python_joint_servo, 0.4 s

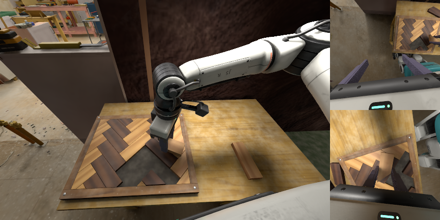R joints 103 29 -102 118 -83 80 34, 359 -80 94, 0 -1 -100, -80 60 -1, 45. L joints -7 138 32 79 137 -112 16, 360 377 449, 0 0 -100, 0 -100 0, 128. Torso joints 381. Base. Head -14 46. Camera 148 -19 491, 67 -17 -72, -24 -97 0
right.servo_j([1.790, 0.503, -1.776, 2.061, -1.450, 1.401, 0.597])
right.gripper.move(0.045)
left.servo_j([-0.119, 2.414, 0.551, 1.380, 2.398, -1.961, 0.282])
left.gripper.move(0.128)
torso.move(0.381)
base.move(0.000, 0.000, 0.000)
head.move(-0.244, 0.802)

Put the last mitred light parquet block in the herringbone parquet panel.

right.servo_j([1.759, 0.241, -1.722, 2.016, -1.450, 1.396, 0.110])
right.gripper.move(0.035)
left.servo_j([-0.119, 2.416, 0.552, 1.374, 2.400, -1.965, 0.280])
torso.move(0.379)
